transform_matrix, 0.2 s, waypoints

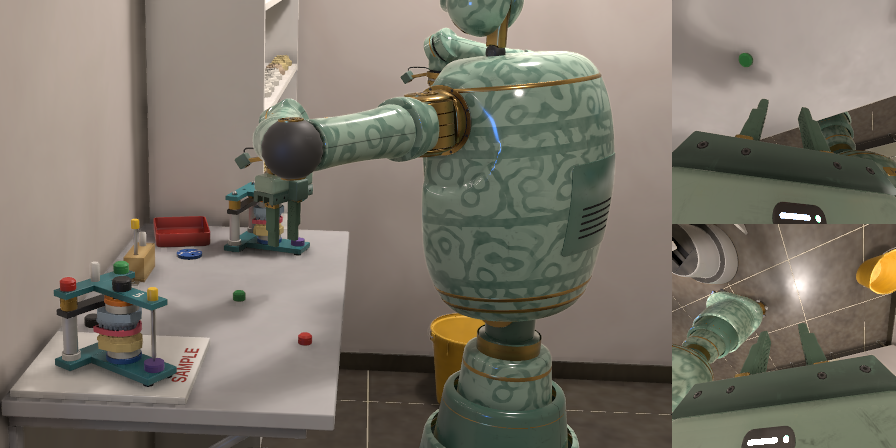R 415 -351 1042, -1 1 -100, 49 -87 -2, 40. L 297 344 961, 0 0 -100, 1 -100 0, 43. Base. Camera -848 1653 1486, 59 -76 -28, -78 -62 3
right matrix: 0.873 0.488 -0.009 0.415 0.488 -0.872 0.015 -0.351 -0.001 -0.017 -1.000 1.042; gripper: 0.040
left matrix: 1.000 0.009 -0.001 0.297 0.009 -1.000 -0.004 0.344 -0.001 0.004 -1.000 0.961; gripper: 0.043
base: 0.000 0.000 0.000

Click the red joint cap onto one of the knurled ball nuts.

right matrix: 0.873 0.488 -0.009 0.415 0.488 -0.872 0.013 -0.351 -0.002 -0.016 -1.000 1.042
left matrix: 1.000 -0.012 -0.012 0.281 -0.012 -1.000 -0.005 0.358 -0.012 0.006 -1.000 0.956
